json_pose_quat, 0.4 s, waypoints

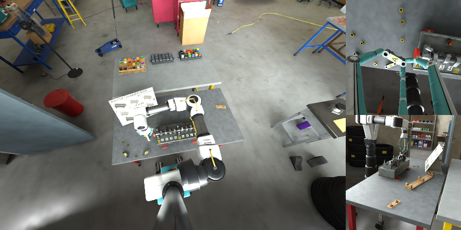R 374 116 184, 1 0 -100, -40 -92 0, 54, tips 0 -71 200, 10 7 201, -15 7 202. Base. Camera 45 -17 1139, 45 -10 -89, -23 -97 0
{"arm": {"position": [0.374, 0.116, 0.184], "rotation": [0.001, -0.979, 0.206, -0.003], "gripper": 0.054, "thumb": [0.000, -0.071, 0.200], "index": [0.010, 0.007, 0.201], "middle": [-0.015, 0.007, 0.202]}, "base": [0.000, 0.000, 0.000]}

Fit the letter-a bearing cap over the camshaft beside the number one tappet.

{"arm": {"position": [0.366, 0.066, 0.221], "rotation": [-0.002, -0.815, 0.579, 0.001], "gripper": 0.040, "thumb": [0.000, -0.067, 0.200], "index": [0.002, 0.003, 0.198], "middle": [-0.008, 0.005, 0.200]}}
